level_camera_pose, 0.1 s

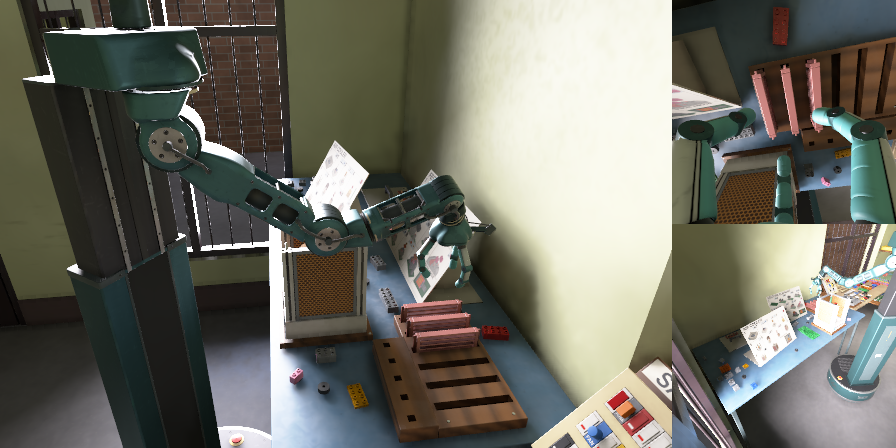R 267 607 953, 1 100 0, -54 0 -84, 76, tips 0 -46 152, 40 23 153, -40 23 152. Base. Camera 1565, 0 44 90, 100 1 0
R567652488501600500446500416076t500500500i500500500m500500500 B500500500

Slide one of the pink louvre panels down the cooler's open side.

R567660479501600500434500425076i499500500
